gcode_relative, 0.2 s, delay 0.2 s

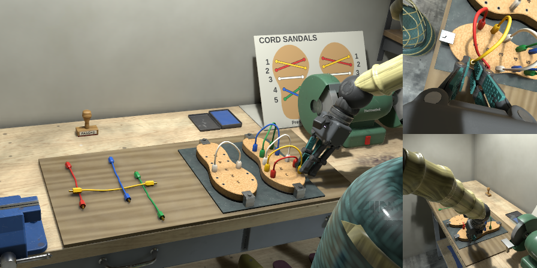R 622 -459 907, 15 40 -90, 95 -30 2, 13. Camera -191 627 1652, 67 -58 -46, -62 -78 8

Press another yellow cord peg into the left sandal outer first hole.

G91 G1 X0.1 Y0.0 Z5.0 A-0.3 B-0.3 C0.0 S23.0
